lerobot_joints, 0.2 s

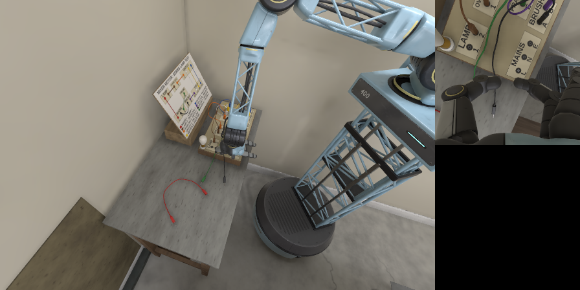R joints 35 76 25 107 -94 46 -103, 550 -220 898, -15 -35 -93, -97 22 8, 23, tips 0 -24 158, 30 125 157, 0 22 160, -30 123 159. Torso joints 851. Base. Camera 820 333 1732, -20 -58 -79, -96 26 6
{"j1.pos": 35.3, "j2.pos": 75.6, "j3.pos": 24.5, "j4.pos": 106.9, "j5.pos": -93.7, "j6.pos": 45.9, "j7.pos": -103.3, "grip.pos": 15, "thumb_x.pos": 0.0, "thumb_y.pos": -24.0, "thumb_z.pos": 158.1, "index_x.pos": 30.3, "index_y.pos": 124.9, "index_z.pos": 156.8, "middle_x.pos": 0.0, "middle_y.pos": 22.0, "middle_z.pos": 160.1, "ring_x.pos": -30.3, "ring_y.pos": 122.7, "ring_z.pos": 158.9, "t1.pos": 850.7, "forward.pos": 0.0, "left.pos": 0.0, "turn_left.pos": 0.0}

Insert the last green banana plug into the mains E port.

{"j1.pos": 43.2, "j2.pos": 78.2, "j3.pos": 31.1, "j4.pos": 101.1, "j5.pos": -83.7, "j6.pos": 39.1, "j7.pos": -112.5, "grip.pos": 15, "thumb_x.pos": 0.0, "thumb_y.pos": -24.3, "thumb_z.pos": 157.8, "index_x.pos": 30.3, "index_y.pos": 124.8, "index_z.pos": 156.8, "middle_x.pos": 0.0, "middle_y.pos": 21.9, "middle_z.pos": 160.1, "ring_x.pos": -30.3, "ring_y.pos": 125.1, "ring_z.pos": 156.5, "t1.pos": 851.4, "forward.pos": 0.0, "left.pos": 0.0, "turn_left.pos": 0.0}
